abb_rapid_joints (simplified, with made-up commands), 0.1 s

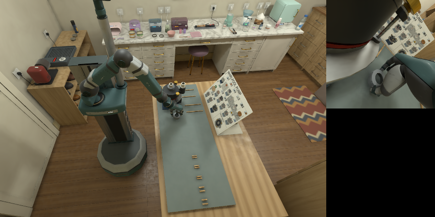R joints -82 43 108 -9 -8, 129 571 921, 9 0 -100, 2 100 0, 31, tips 15 15 124, 15 78 125, 6 43 66. Torso joints 720. Base. Camera 852 393 1921, -62 6 -78, 11 99 0
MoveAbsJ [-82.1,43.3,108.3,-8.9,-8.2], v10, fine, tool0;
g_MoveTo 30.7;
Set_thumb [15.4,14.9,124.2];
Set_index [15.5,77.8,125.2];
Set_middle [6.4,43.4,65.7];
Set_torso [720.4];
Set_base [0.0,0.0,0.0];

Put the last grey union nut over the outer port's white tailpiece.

MoveAbsJ [-82.2,38.3,109.3,-4.8,-8.2], v200, fine, tool0;
g_MoveTo 16.0;
Set_thumb [16.2,29.2,122.1];
Set_index [16.5,65.0,123.3];
Set_middle [6.4,43.3,64.8];
Set_base [0.1,0.0,0.0];
